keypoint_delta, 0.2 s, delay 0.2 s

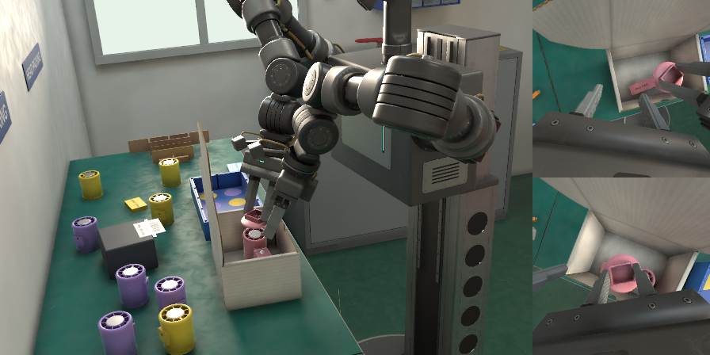R -58 549 1128, -30 90 -32, -73 0 69, 41. L -22 520 1017, -41 91 9, 22 0 98, 64. Base. Camera 697, -3 39 92, 100 7 0

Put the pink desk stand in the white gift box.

R484505460497499502502498494 L515489468473500474523501470 B500500500
